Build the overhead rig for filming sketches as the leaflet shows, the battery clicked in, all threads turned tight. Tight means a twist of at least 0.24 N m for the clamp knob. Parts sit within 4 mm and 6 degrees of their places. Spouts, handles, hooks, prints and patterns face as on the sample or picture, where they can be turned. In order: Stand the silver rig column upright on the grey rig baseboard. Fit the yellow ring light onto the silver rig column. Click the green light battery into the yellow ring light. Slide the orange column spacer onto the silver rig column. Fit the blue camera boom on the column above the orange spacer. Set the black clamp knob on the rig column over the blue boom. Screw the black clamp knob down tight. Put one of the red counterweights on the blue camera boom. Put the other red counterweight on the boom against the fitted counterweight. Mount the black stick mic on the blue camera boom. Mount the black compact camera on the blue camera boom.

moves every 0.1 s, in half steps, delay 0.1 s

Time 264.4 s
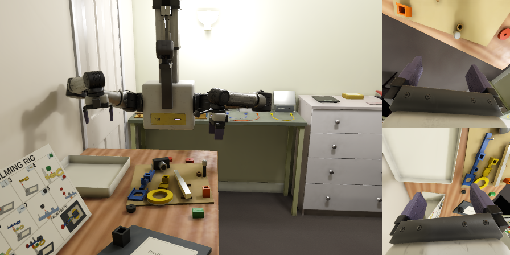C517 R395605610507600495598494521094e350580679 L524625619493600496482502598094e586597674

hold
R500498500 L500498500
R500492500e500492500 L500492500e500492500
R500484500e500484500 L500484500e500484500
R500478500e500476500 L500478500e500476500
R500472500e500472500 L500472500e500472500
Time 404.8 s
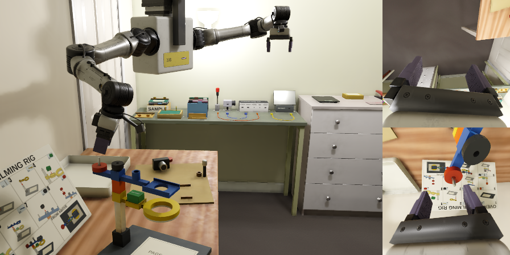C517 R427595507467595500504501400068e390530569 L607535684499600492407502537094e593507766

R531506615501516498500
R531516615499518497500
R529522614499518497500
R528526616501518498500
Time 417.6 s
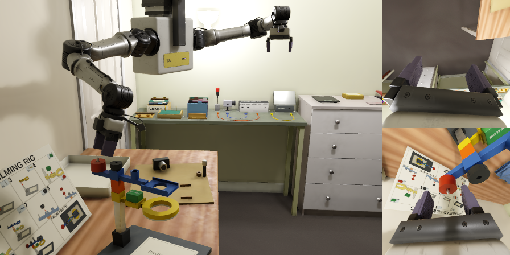C517 R429600505472594482554500416061e389529569 L607535684499600492407502537094e593507766

R561522596497518486500
R562526595497522483500
R562528595495524482500
R560530593496524481500
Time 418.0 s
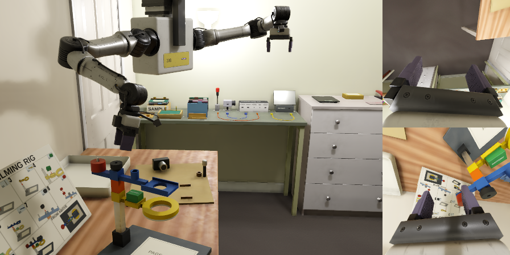C517 R441605524480596483543493410061e386528571 L607535684499600492407502537094e593507766

R562530595498524482500
R563532593498524482500
R563532593498524482500
R560534593501524481500
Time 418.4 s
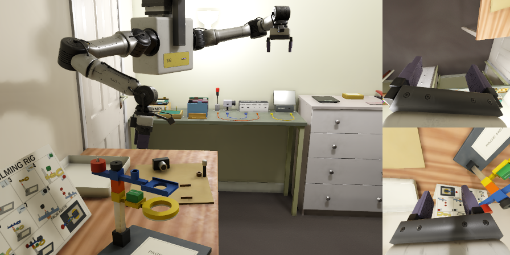C517 R454611543490598483525486404061e388531570 L607535684499600492407502537094e593507766

R560532593501524481500
R559534591500524483500
R561534592501524481500
R561534592501524481500e536548493
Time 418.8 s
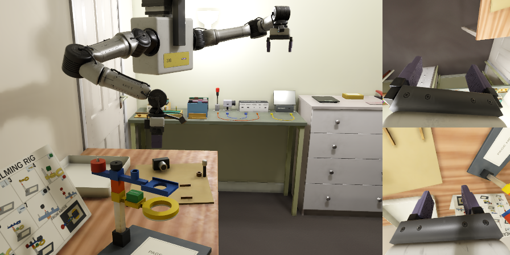C517 R466618563499599483507483402061e393539569 L607535684499600492407502537094e593507766

R559534591502524482500
R561534592502524482500
R561538592502524482500
R559536591505524482500
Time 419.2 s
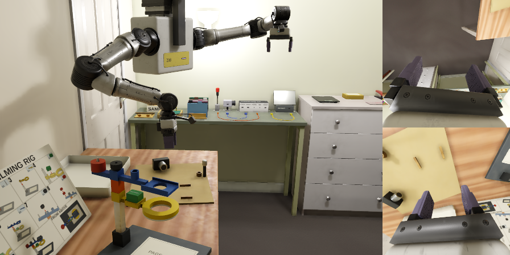C517 R478625582509598484487485402061e402552569 L607535684499600492407502537094e593507766

R559536591505524482500
R559536591505524482500
R561538589505524482500
R561540589507522483500e555580537
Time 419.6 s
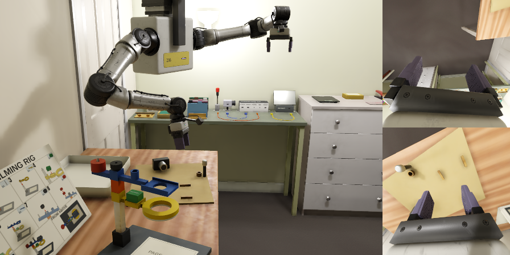C517 R491632601519597485469491405061e412570574 L607535684499600492407502537094e593507766

R559540588506520484500e556578542
R557540584505516486500e555576547
R550542577504512491500e551570549
R542536560503508495500
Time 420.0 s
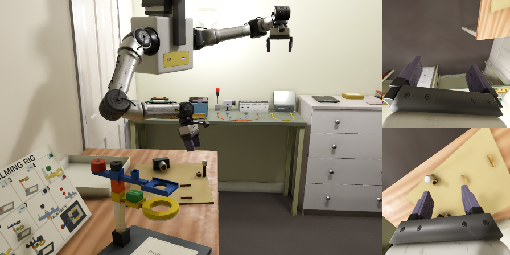C517 R502641619527595485456499410061e423585583 L607535684499600492407502537094e593507766

R533530541
R517520521
R507510507
hold
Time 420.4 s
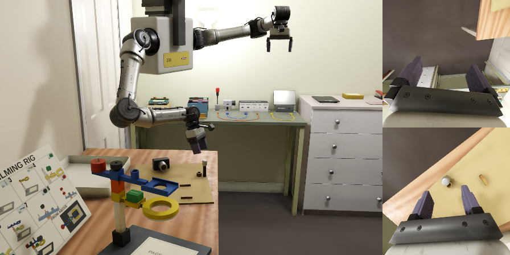C517 R508647626528595486454500411061e428591588 L607535684499600492407502537094e593507766

hold
hold
R504508498498500499485
R505516496
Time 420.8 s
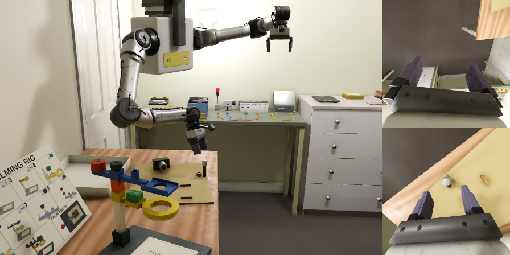C517 R508647626529595485454500411061e428591588 L607535684499600492407502537094e593507766

R507522497
R508520496
R508520496
R508522496
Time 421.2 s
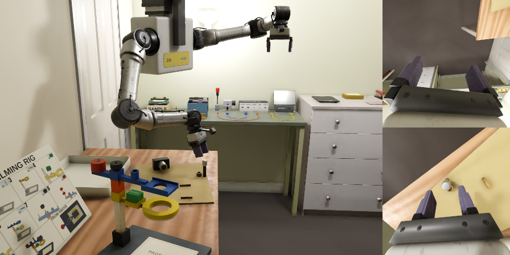C517 R510651625529595485454500411046e429592589 L607535684499600492407502537094e593507766

R509528494
R509532494
R512538493
R512544493
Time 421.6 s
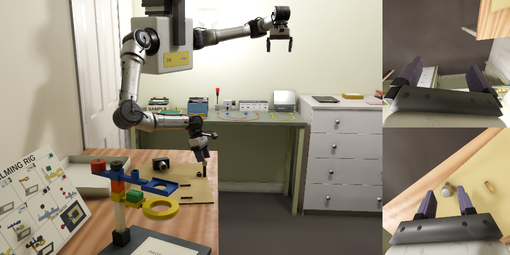C517 R512658624529595485454500411046e430594591 L607535684499600492407502537094e593507766

R512538493
R509528494e511504505
R507514497e507500500
Re503498499
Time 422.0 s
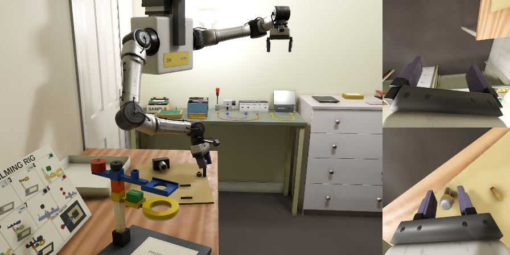C517 R514664623529595485454500411046e433595593 L607535684499600492407502537094e593507766

hold
hold
R500500500498500499472
hold
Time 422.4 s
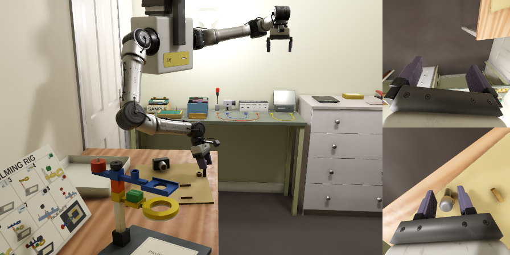C517 R514664623529594484454500411046e433595593 L607535684499600492407502537094e593507766

hold
hold
hold
hold
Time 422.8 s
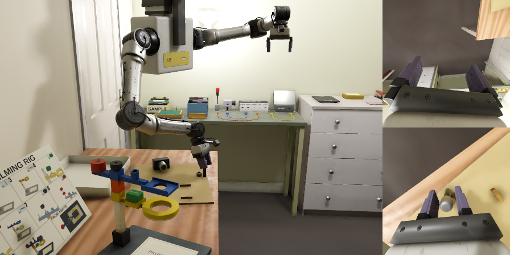C517 R514664623529594484454499411028e432595593 L607535684499600492407502537094e593507766

hold
R500500500500500500493
R500496500
R500478500
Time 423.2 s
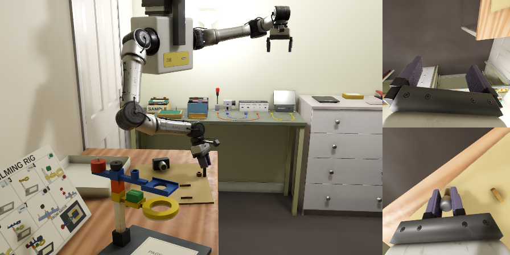C517 R514664623529594484454500411022e432595593 L607535684499600492407502537094e593507766

R498456499
R495436489500502500500
R491424477502506501500
R482418454500512500500e476460457
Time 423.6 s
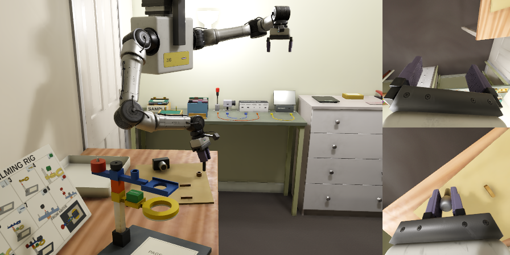C517 R513652621529594484452500412022e430591589 L607535684499600492407502537094e593507766

R471418435500516500500e466450450
R464424421500524500500e456446454
R463430412500530500500e453444459
R462436409500534500500
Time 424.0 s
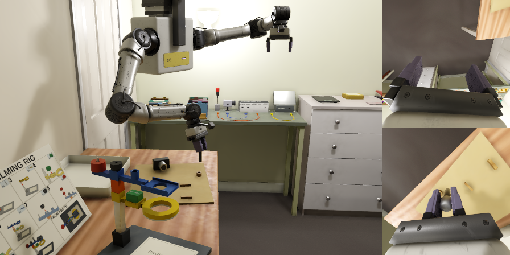C517 R507636606526594480439500421022e422580579 L607535684499600492407502537094e593507766

R460442406500534500500
R458446404500536500500
R457448403500536500500
R457450403500534500500
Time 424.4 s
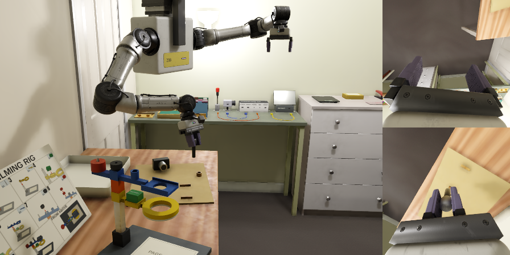C517 R498624586520594474421500439022e412569573 L607535684499600492407502537094e593507766

R456452401500534500500
R456454401499536502500
R456456401499536502500
R456458401500534500500e467440488
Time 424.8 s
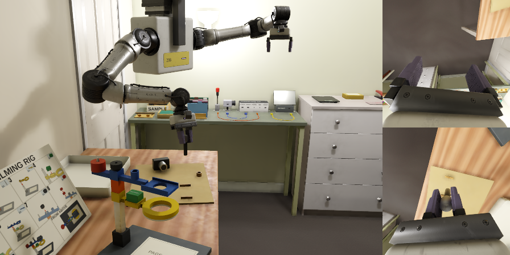C517 R489615566513594470408500461022e403557570 L607535684499600492407502537094e593507766

R456458398500534500500
R454460397500534500500
R454462399500534500500
R454462399498536499500
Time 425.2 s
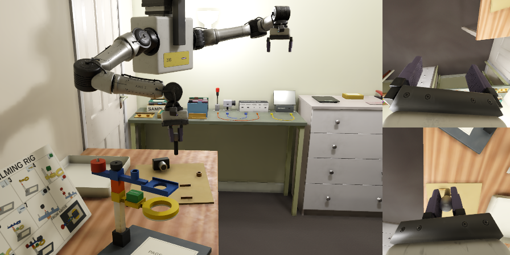C517 R480606544505595468401500484022e398546568 L607535684499600492407502537094e593507766

R454464399499536502500
R454466399499534502500
R454466397500534500500
R454468397500534500500
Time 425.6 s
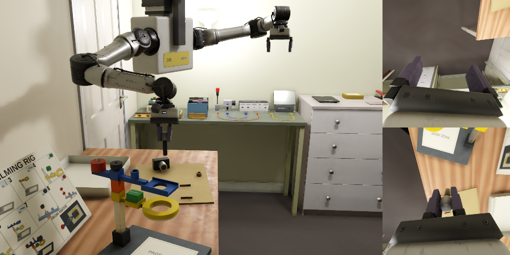C517 R471599523497595468400500509022e397542568 L607535684499600492407502537094e593507766

R454470399500534500500
R454472399499534502500
R454474397499534502500
R456478398499528502500
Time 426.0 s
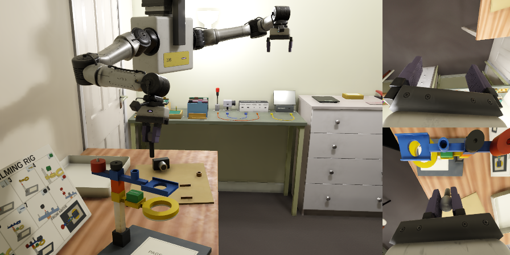C517 R461593502489595470406500533022e402544566 L607535684499600492407502537094e593507766

R458482402497522501500
R464490418497514501500
R473496436497508501500
R484502456
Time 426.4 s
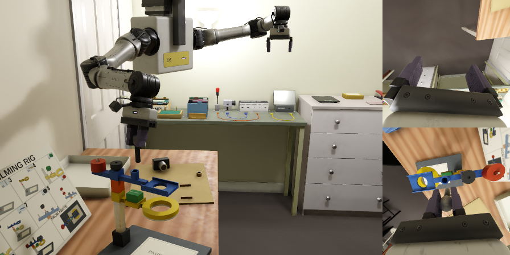C517 R454591484486595471410500544022e412545563 L607535684499600492407502537094e593507766

R490504469
R496504485
hold
hold
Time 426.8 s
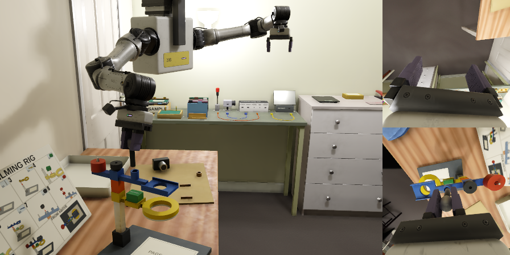C517 R452591480485594470410500545022e415546563 L607535684499600492407502537094e593507766

R504506501502500501500
R507514500503500502500
R509518501e511500498
R504518501501500503500
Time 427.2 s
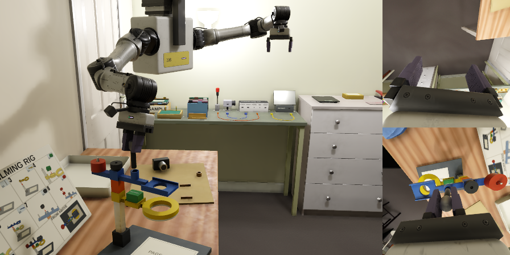C517 R454594481485595472410499544022e417546563 L607535684499600492407502537094e593507766

R500516500
R502520501
R500524500
R500528500
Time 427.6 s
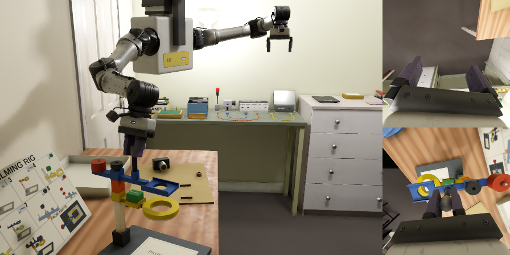C517 R454597480484594471410498544022e418547563 L607535684499600492407502537094e593507766

R499530502
R498526503
hold
R498510503
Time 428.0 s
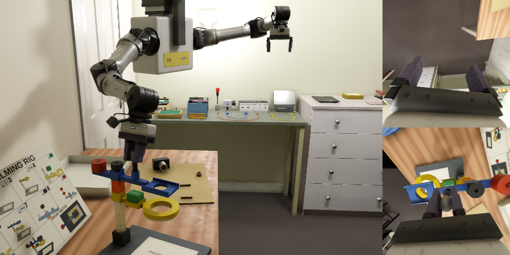C517 R454600480484594471410498544022e419549563 L607535684499600492407502537094e593507766

hold
hold
R497506501502500501540
R497506501502500501540
R499506502502500501540
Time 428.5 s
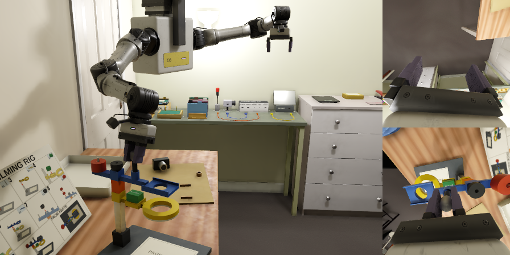C517 R454601480484595472410498544022e419549563 L607535684499600492407502537094e593507766

R498506503500500500540
R500500500500500500540
R498498499500500500540
R500500500500500500540
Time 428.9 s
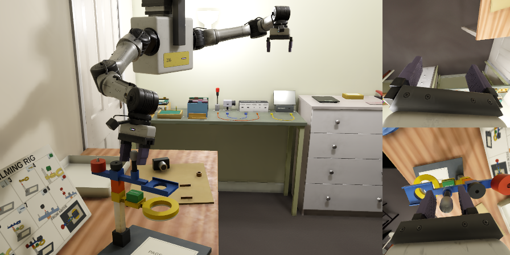C517 R453601480484595472410498544058e419549563 L607535684499600492407502537094e593507766

R500500500500500500536
hold
hold
hold
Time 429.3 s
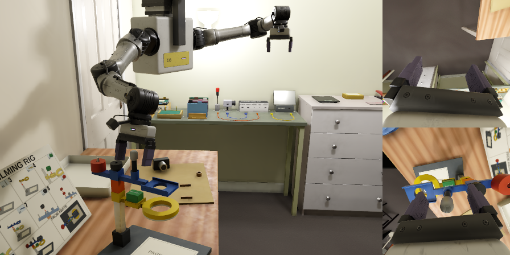C517 R453601480484595472410498544093e419549563 L607535684499600492407502537094e593507766

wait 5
R502496501
R503480507
R505462513
R505450528
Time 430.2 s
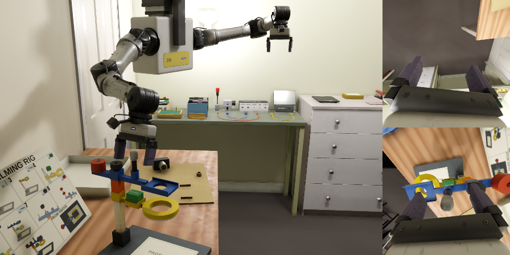C517 R454599481484595472410498544094e417548563 L607535684499600492407502537094e593507766

R506452545
R502468572500498500500
R501490595501494498500
R500510611501490498500
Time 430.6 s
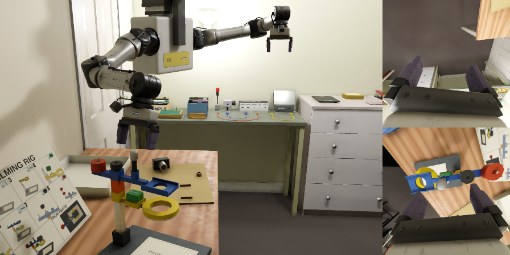C517 R455590492484594471410498543094e403543565 L607535684499600492407502537094e593507766

R501520614499488497500
R502528612499486497500
R500532611499484497500
R500534611500484500500
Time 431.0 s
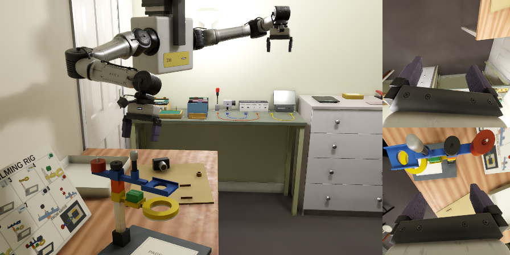C517 R455594515488594469406500535094e389533570 L607535684499600492407502537094e593507766

R498534610498484499500
R501536609499484497500
R500538608499484497500
R501540607498484499500
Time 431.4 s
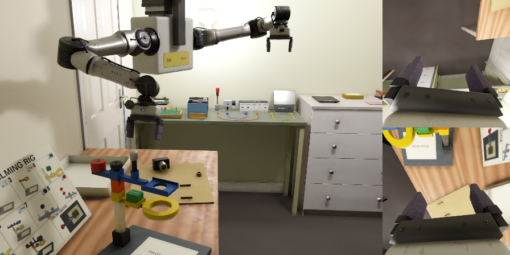C517 R454601538493594466403501524094e384526572 L607535684499600492407502537094e593507766

R501540607498484499500
R501540607498484499500
R499542605498484499500
R500542604497484501500
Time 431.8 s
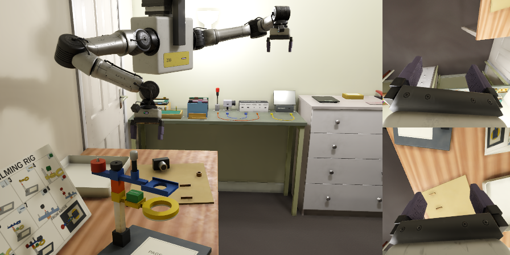C517 R454609560497593463401502513094e384529572 L607535684499600492407502537094e593507766

R503544603497484501500
R503548603496484499500
R501550602496484499500e513572506
R502552600496484499500
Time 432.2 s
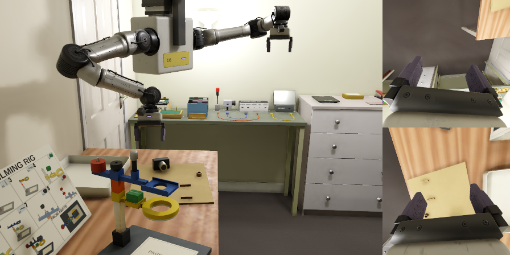C517 R454619581502592461400502501094e386542573 L607535684499600492407502537094e593507766

R505550597496486499500
R500550601497486501500
R498546603497486501500
R500544604496484499500
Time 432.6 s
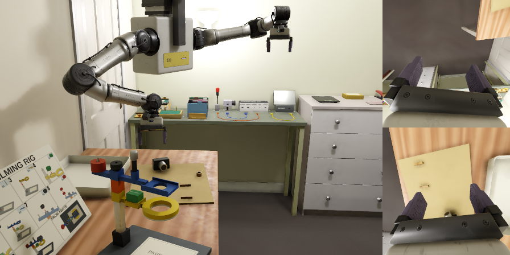C517 R454629602506591458401502490094e388561579 L607535684499600492407502537094e593507766

R499542605496484499500
R497540604494484501500
R497538604494486501500
R499540605494486501500e520580567
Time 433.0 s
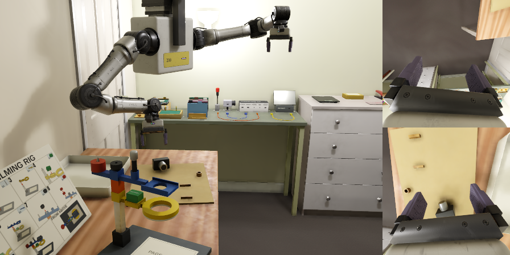C517 R454638623511589456402502479094e391580591 L607535684499600492407502537094e593507766

R499542605494484501500e522574568
R501546602496486499500e521570572
R500550601497488501500e519564576
R501550592497492501500e521554572
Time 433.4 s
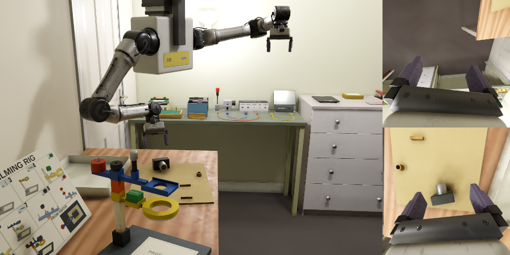C517 R453647645515587454405501469094e395594606 L607535684499600492407502537094e593507766

R500548582497494501500e520544567
R501540559e515532549
R501532537
R502518516
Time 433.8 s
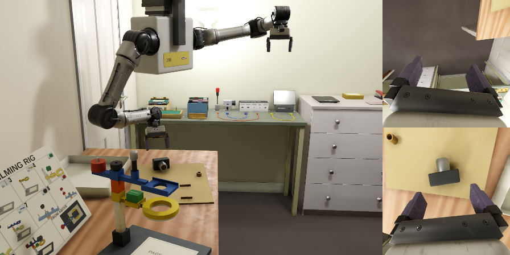C517 R453656660517587453406500466094e398602617 L607535684499600492407502537094e593507766

hold
hold
hold
hold
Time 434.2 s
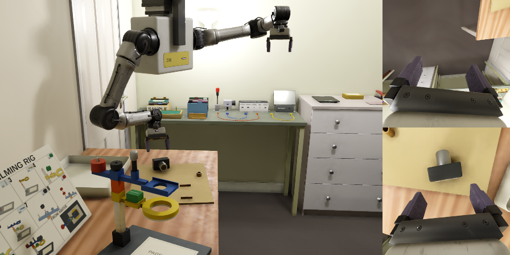C517 R454658661517587453406500466094e398602618 L607535684499600492407502537094e593507766

R502518489
R505538479
R507550471
R509552472
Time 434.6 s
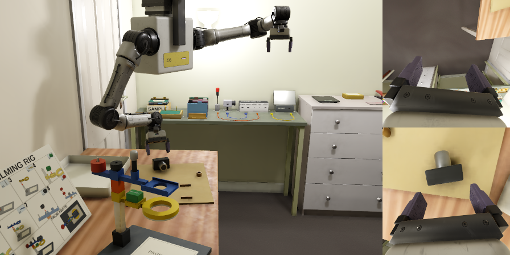C517 R454664658517587453406500466094e399602617 L607535684499600492407502537094e593507766

R508548474e513500487
R508542477
R508534481
R506526487
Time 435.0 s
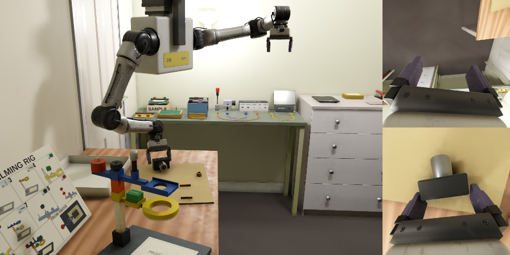C517 R456673653517587453406500466094e401602615 L607535684499600492407502537094e593507766

R502514494
hold
hold
R500498500500500500483
hold
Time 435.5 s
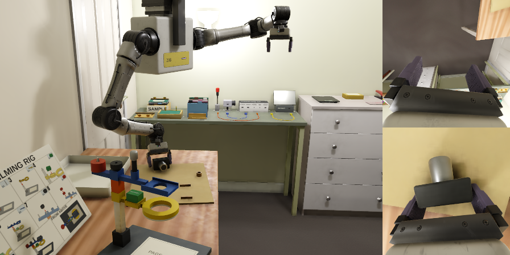C517 R457675652517587453406500466094e402602615 L607535684499600492407502537094e593507766

R500500500
hold
hold
hold
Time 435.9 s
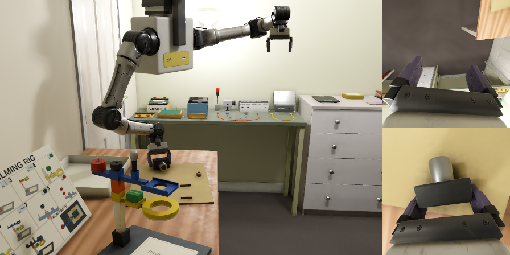C517 R457675652517587453406500466082e402602615 L607535684499600492407502537094e593507766

R500496500
R500474500
R499448497
R501420488506502502490e486478467
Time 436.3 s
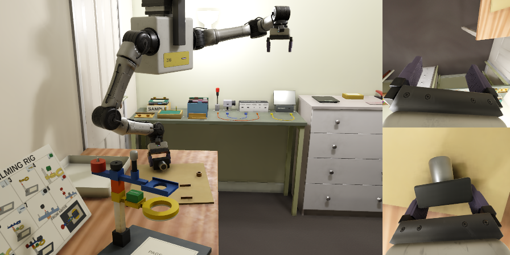C517 R457671652517587453406500466082e400601614 L607535684499600492407502537094e593507766

R503404478512506503500e485470454
R507398464520512506500e485462447
R507404457528516509500e486458442
R512414450532518510500e488452436
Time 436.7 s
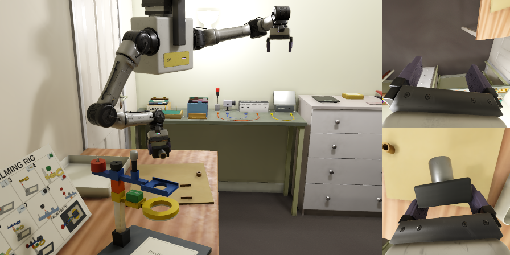C517 R457652647511592463404500472082e397593603 L607535684499600492407502537094e593507766

R514424444533518508500e491446434
R519432440534518506500e494438431
R521438432534518506500e495428429
R520438427535518505500e492416430
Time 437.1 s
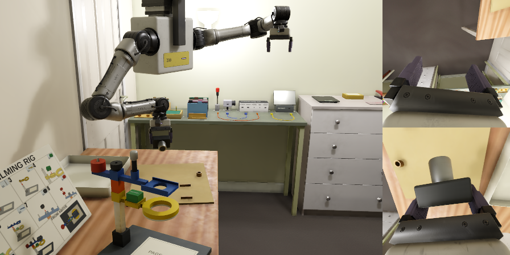C517 R461637635502599485401500484082e396581589 L607535684499600492407502537094e593507766

R520432424534518503500e488406432
R514424425535518502500
R514418430535518502500
R509414433536518500500
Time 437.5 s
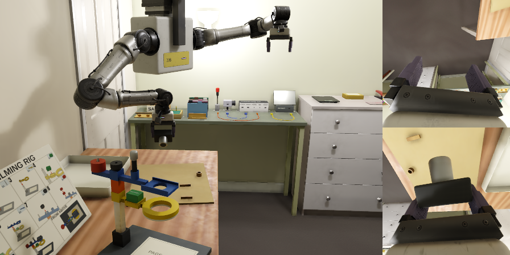C517 R465622620500599510400500497082e393560576 L607535684499600492407502537094e593507766

R508414438537518499500
R508416438537520499500
R512422436536520497500
R515428431537518496500
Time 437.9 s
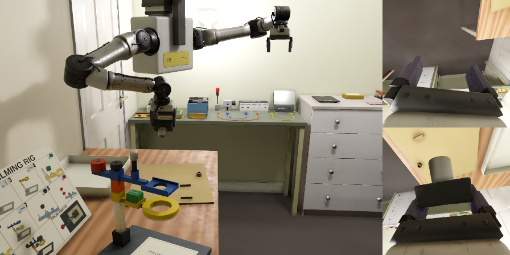C517 R466607608502595532400500508082e389543572 L607535684499600492407502537094e593507766

R516432426536518493500
R520434424536518493500
R521436422534518492500
R523438419536518490500
